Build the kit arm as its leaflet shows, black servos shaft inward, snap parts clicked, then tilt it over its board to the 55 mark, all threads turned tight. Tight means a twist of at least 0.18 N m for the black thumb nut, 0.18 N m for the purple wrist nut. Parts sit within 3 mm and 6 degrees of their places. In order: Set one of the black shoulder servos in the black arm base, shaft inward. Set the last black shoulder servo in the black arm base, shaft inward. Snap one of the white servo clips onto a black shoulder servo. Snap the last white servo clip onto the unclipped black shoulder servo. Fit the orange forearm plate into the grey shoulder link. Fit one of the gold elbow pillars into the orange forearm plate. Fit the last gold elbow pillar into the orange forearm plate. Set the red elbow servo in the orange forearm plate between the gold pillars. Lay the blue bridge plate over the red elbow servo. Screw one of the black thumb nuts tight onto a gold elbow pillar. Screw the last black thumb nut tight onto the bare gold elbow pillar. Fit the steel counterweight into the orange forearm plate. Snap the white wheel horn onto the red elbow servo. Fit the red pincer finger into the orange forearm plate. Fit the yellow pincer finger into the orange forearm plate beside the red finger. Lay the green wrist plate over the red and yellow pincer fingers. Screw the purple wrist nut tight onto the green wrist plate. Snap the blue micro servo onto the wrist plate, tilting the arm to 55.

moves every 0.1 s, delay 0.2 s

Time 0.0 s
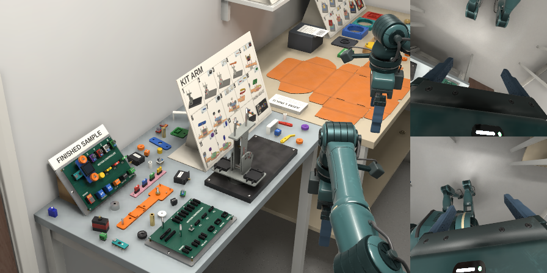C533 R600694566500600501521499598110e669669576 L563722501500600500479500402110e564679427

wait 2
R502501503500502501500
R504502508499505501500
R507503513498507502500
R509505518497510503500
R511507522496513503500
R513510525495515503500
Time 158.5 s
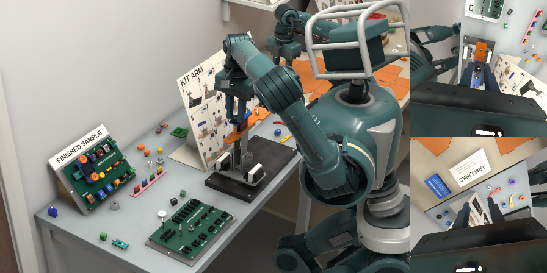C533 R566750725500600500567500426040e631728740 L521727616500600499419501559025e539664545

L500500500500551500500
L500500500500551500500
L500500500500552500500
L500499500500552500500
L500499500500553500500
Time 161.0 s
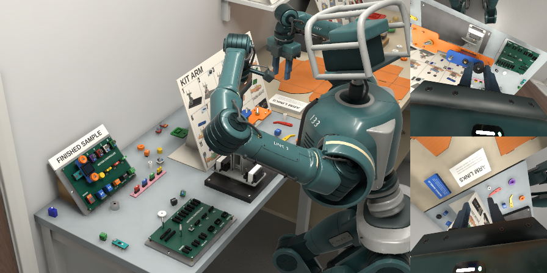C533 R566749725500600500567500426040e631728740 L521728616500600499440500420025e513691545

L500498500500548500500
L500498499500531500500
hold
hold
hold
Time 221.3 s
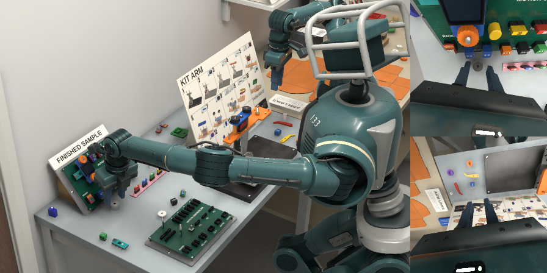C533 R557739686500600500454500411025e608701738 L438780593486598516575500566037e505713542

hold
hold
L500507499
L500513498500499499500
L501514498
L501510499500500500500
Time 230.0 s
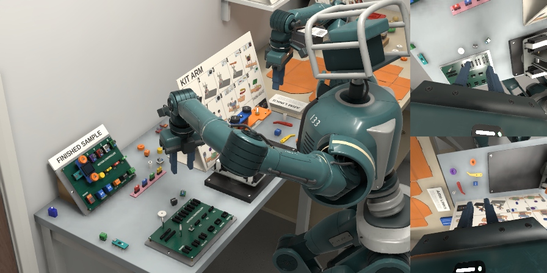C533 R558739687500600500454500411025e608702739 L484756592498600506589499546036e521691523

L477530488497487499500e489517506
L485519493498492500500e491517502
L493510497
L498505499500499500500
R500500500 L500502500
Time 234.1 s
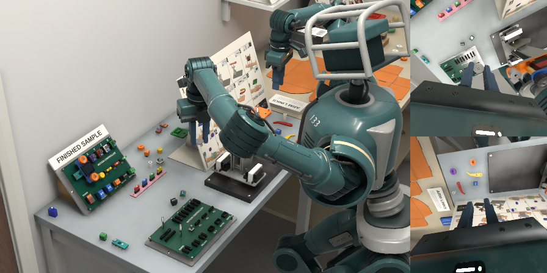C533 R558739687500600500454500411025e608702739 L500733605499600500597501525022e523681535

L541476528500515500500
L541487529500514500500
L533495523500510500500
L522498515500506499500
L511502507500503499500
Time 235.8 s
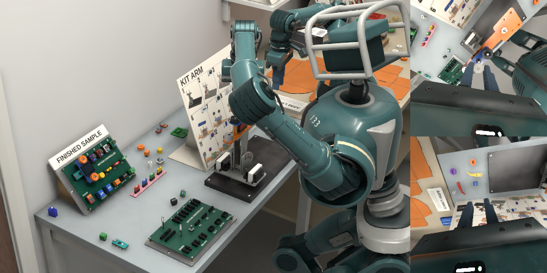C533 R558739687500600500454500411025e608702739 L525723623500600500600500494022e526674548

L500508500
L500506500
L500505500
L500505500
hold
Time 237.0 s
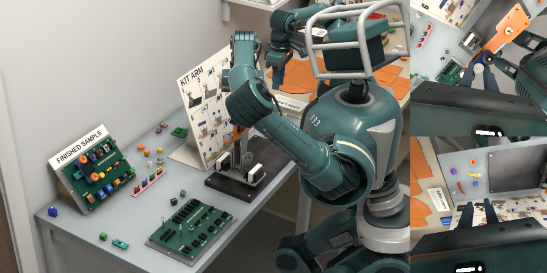C533 R558739687500600500454500411025e608702739 L525728623500600500600500494022e525675548

L500510500
L500512500
hold
hold
hold
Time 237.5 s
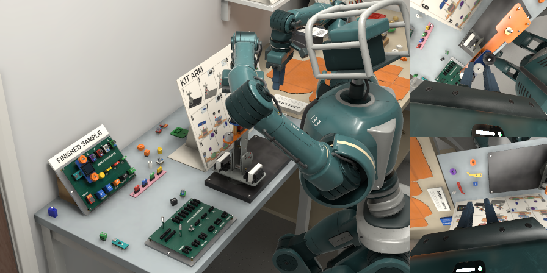C533 R558739686500600500454500411025e608702739 L525729623499600501600501494022e525675548

L499507500
L499504500
L500500500
L500498500
L500497500
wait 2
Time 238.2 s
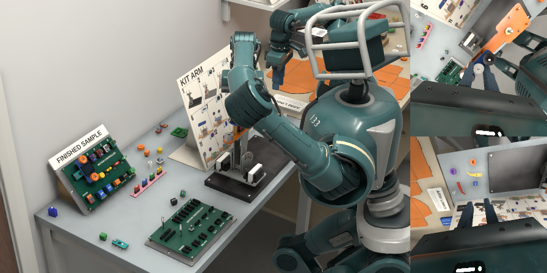C533 R558739687500600500454500411025e608702739 L525729623500600500600500494022e525676548

L500497500500500500510
L500497500500500500509
hold
hold
hold
hold
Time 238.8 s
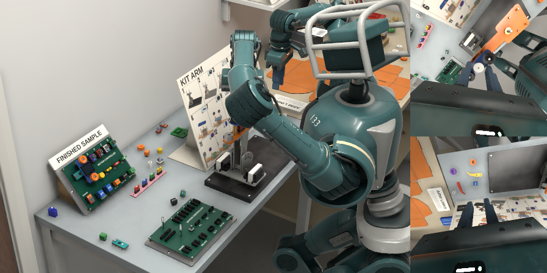C533 R558739687500600500454500411025e608702739 L525728623500600500600500494031e525675548

hold
L500493500
L500486500
L500483499
L500485500
L500492500
hold
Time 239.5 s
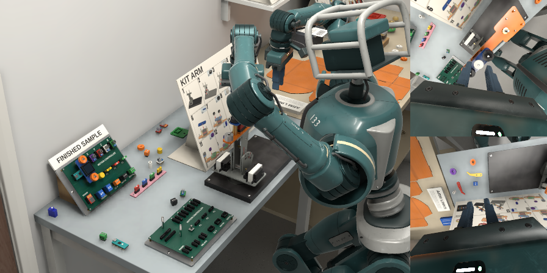C533 R558739687500600500454500411025e608702739 L525722623500600500600500494031e526674548

L500500500
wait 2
B500502495
B499504487
B499507477
B498510468
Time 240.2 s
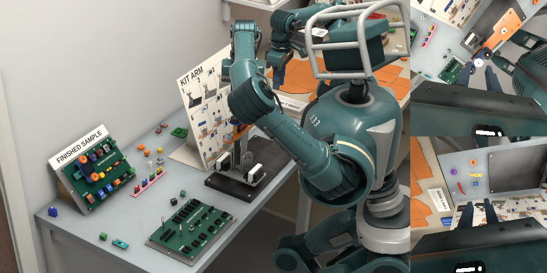C533 R559739687500600500452500412025e610702738 L525721623500600500600500493031e525674549

B498513459
B497515451
B497517444
B497520438
B498522432
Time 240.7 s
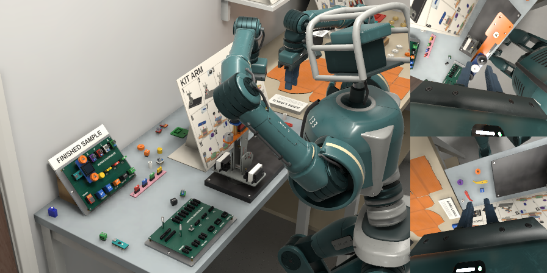C533 R572739686500600500439500421025e631702728 L528721629500600500597500477031e516674556

L500500499 B497523427
B497524423
B497524421
B497525419
B497525419
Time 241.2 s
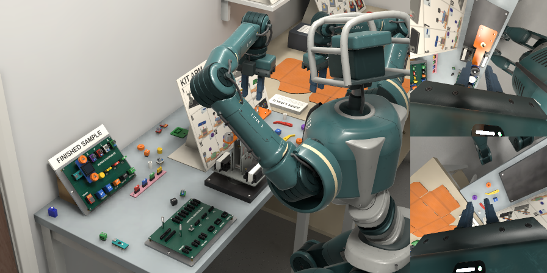C533 R592739680500600500419500441025e661702704 L535721637500600500587500451031e503674570

B497525419
B497524422
B497524424
B497523428
B497521434
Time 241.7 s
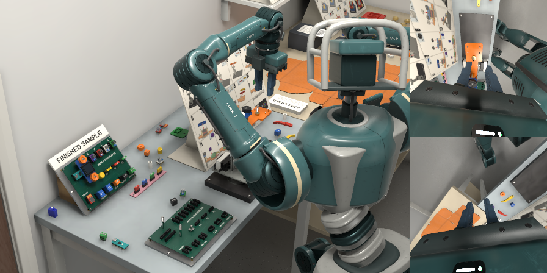C533 R612739668500600500405500468025e684702670 L544721644500600500568500427031e494674589

B497519439
B498516446
B498514454
B498512462
B498509471
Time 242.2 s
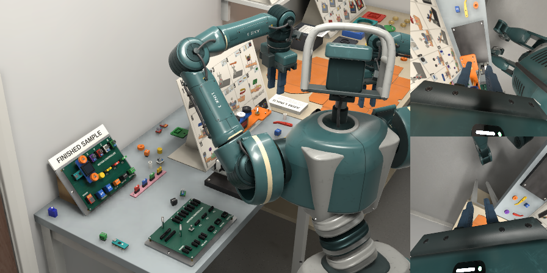C533 R623739655500600500401500489025e695702642 L552721647500600500551500414031e491674605

B499506481
B500503490
hold
hold
hold
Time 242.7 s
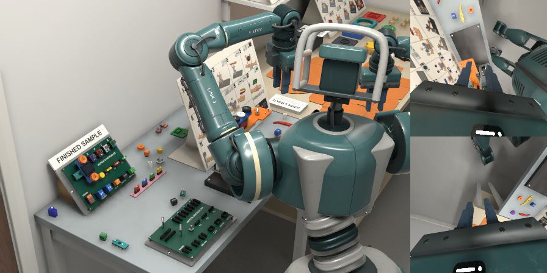C533 R626739651500600500400500495025e696702634 L554721647500600500545500411031e491674609

hold
R493504507500496500500 L489503502500498499528
R485509516500491500500 L476506504501496499500
R474515527500486500500 L459510506501493498500
R467519535500481500500 L449513506501490497500
R462522540500478500500e464486532 L442515502502489497500e457519473
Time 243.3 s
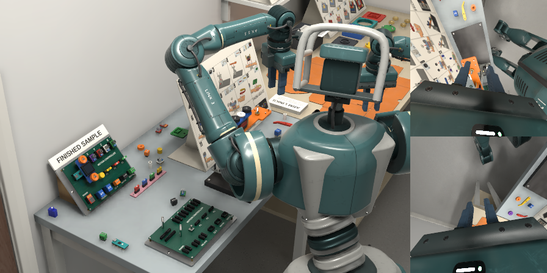C533 R621741656500600500401500486025e691699639 L547723648501600501549500413046e482677606

R460523543500477501500e460490533 L441516496502489498500e458520466
R460523543501477501500e458496533 L443515487502489498500e459524461
R460523544501477501500 L444516481502489498500e461529457
R459523543501477500500 L446516475503489498500e465533453
R458524544501476500500 L447516472503489498500e469538450
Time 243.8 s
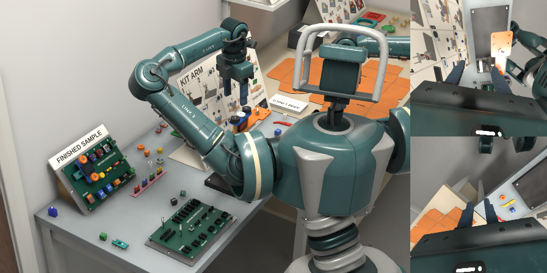C533 R600754678500600500415500448025e669695657 L517731645506600505566500425059e460690587

R459523544501476501500 L447516471502489498500e475541450
R460525544500477501500 L447516472502489498500
R465531537500480501500 L448515473502489499500
R472537530501484501500 L451514474502490499500
R484533518502491501500 L464510480501492499500
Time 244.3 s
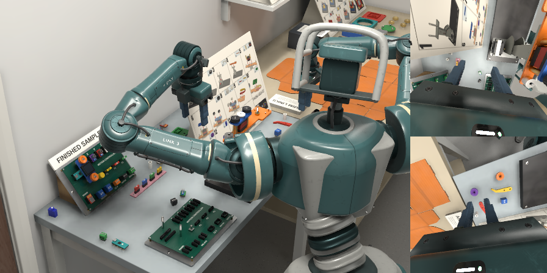C533 R579767701500600499444499417025e643704670 L488740630509599512580500440059e447714560

R494526507501496500500 L476507486501495500500
R500516502 L487503493
R500507501
R500502500
hold
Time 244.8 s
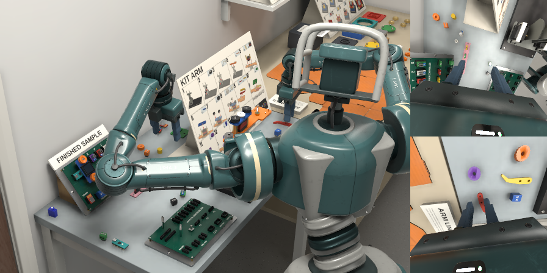C533 R573781707500600500455500411025e637711673 L474745621509598515585500448059e447725550

hold
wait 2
R499506497500501500500
R498511495
R499512496500501501500
R499508499
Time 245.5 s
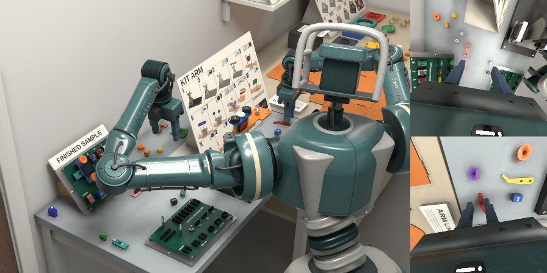C533 R572783706500600500454500411025e637712673 L474745621509598515585500448059e447725551

R500505500
hold
R500501500
hold
hold
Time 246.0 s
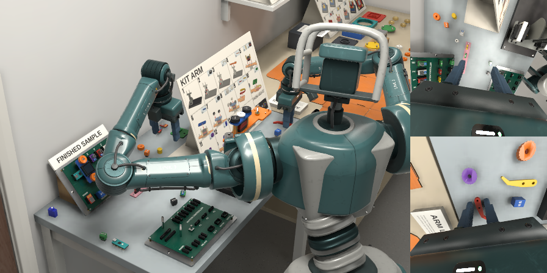C533 R572787705499600500453500412025e638713673 L474745622509598515585500448059e447725551

hold
R500500500500500500475
hold
hold
hold
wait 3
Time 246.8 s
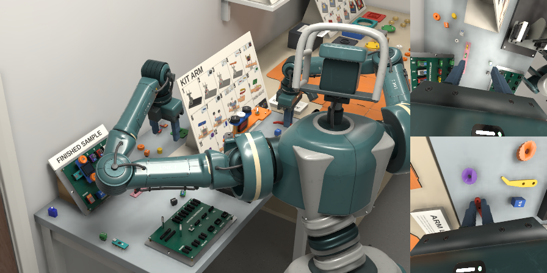C533 R572787705499600500453500412012e638713673 L474745622509598515585500448059e447725551

hold
R500489500
R500476499500501500500
R497461494500505500500
R493452488500510500500e498473492
R488452479500519499500e496469489
R484458470500528499500e492470489 L500500500500499500500
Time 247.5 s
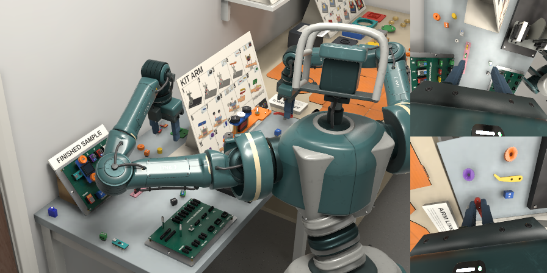C533 R571774704499600500449500414012e639709672 L474745622509598515585500448059e447725551

R481465465500533500500e490473489
R479470464500534500500e488475488
R479472462500534500500e485475486
R479473462500535500500e485474484
R479473463499535501500e484474483
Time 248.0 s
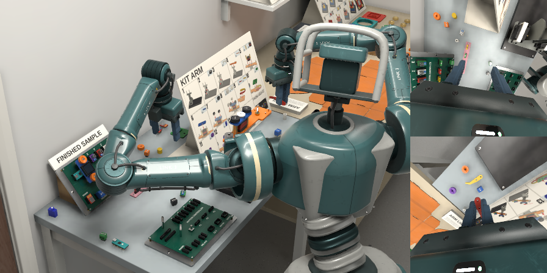C533 R560752684500600501409500459012e633690664 L474745622509599515586500449059e447725551

R479473464499535501500
R479472463500535500500
R479472463500535500500
R480475466500532500500
R483478471500528500500
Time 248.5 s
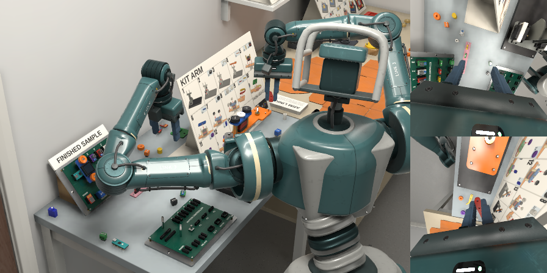C533 R549737664500600500403500523012e623676653 L474745622509598515586500449059e447725551

R487483478500522501500
R491489485500514501500
R496497493499507500500
R499503498
R500504500500500500500
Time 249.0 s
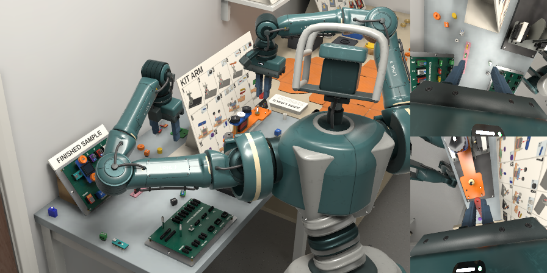C533 R543729653500600500416500555012e617670645 L474745622509598515586500449059e447725551

R500502500
R500501501
hold
hold
hold
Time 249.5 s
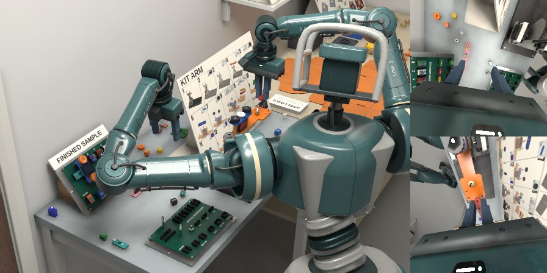C533 R543730653500600500416500555012e617671645 L474745622509598515586500449059e447725551

hold
R504503492
R509506485499500501500
R509508484
R506509489499500500500
R503509494
